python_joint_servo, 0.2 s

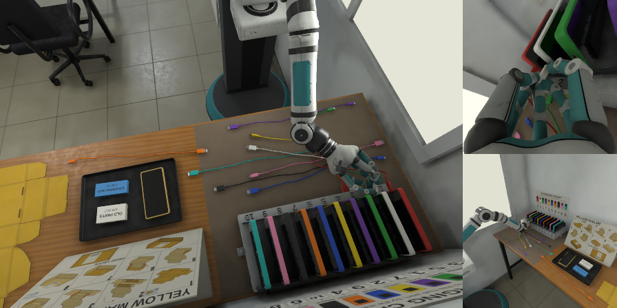R joints 2 54 82 122 53 46, 866 144 916, 75 65 -14, -22 4 -97, 1, tips 0 -13 145, 32 -11 146, 9 5 148, -1 2 149, -7 -6 149. Torso joints 574. Base. Camera 977 -295 1599, -38 6 -92, 20 98 -2
arm.servo_j([0.032, 0.942, 1.434, 2.138, 0.922, 0.808])
arm.gripper.move(0.001)
arm.move_thumb(0.000, -0.013, 0.145)
arm.move_index(0.032, -0.011, 0.146)
arm.move_middle(0.009, 0.005, 0.148)
arm.move_ring(-0.001, 0.002, 0.149)
arm.move_little(-0.007, -0.006, 0.149)
torso.move(0.574)
base.move(0.000, 0.000, 0.000)

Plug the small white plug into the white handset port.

arm.servo_j([0.012, 0.917, 1.483, 2.256, 0.881, 0.733])
arm.gripper.move(0.002)
arm.move_thumb(0.000, -0.007, 0.142)
arm.move_index(0.023, -0.008, 0.142)
arm.move_middle(-0.004, -0.005, 0.138)
arm.move_ring(0.008, -0.011, 0.140)
arm.move_little(0.009, 0.003, 0.139)
base.move(0.000, 0.000, -0.001)
